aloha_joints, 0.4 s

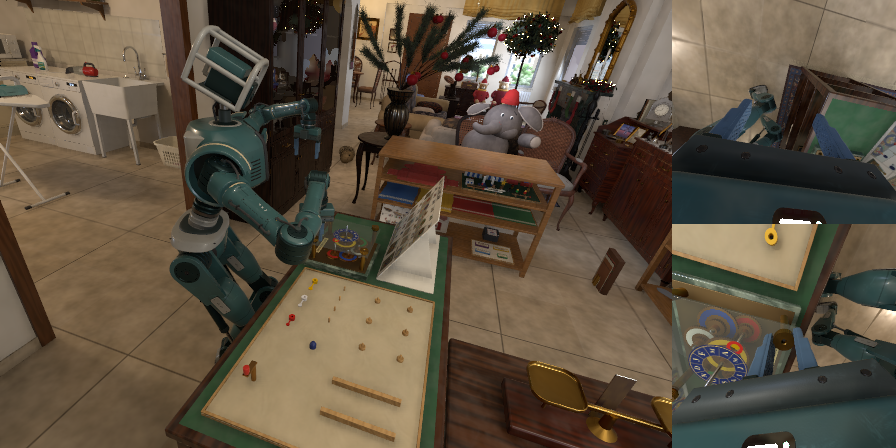R joints 68 44 -72 129 -101 100 165, 335 -140 106, 0 2 -100, -99 -11 0, 27. L joints 142 88 -119 128 -74 107 110, 299 360 240, 0 0 -100, 92 -38 0, 86. Torso joints 366. Base. Camera 281 -1164 714, 10 88 -47, 99 -7 9
[2.480, 1.541, -2.080, 2.240, -1.291, 1.864, 1.916, 0.78, 1.192, 0.776, -1.263, 2.254, -1.756, 1.745, 2.876, 0.24, 0.366, 0.000, 0.000, 0.000]

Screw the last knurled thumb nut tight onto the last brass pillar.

[2.480, 1.541, -2.081, 2.241, -1.291, 1.863, 1.916, 0.78, 1.196, 0.770, -1.262, 2.244, -1.744, 1.753, 2.884, 0.33, 0.366, 0.000, 0.000, 0.000]
